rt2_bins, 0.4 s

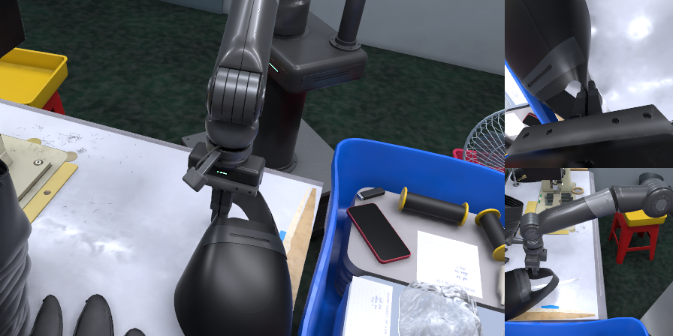R 567 624 856, 7 6 -100, 71 -70 1, 2. Camera 863 1114 1469, -44 -61 -66, -86 50 11

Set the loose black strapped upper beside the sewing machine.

0 131 122 204 128 128 128 255
